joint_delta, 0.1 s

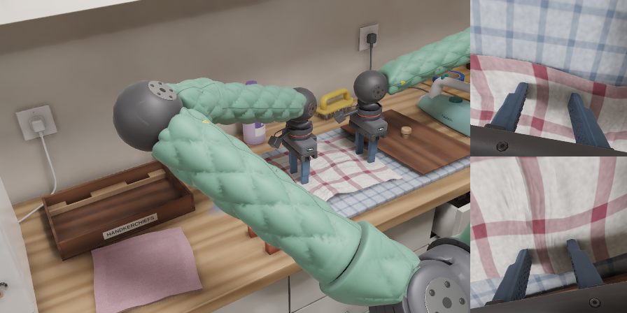R joints 126 41 -116 125 -68 75 -10, 595 -111 28, 0 0 -100, 100 -10 0, 45. L joints -47 144 55 122 116 -69 -25, 616 104 28, 0 0 -100, 100 -10 0, 50. Torso joints 443. Base. Camera -259 714 723, 78 -37 -51, -47 -88 -7

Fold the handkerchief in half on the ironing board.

R497499500493499501497495 L497503499492500500495494 B500500500
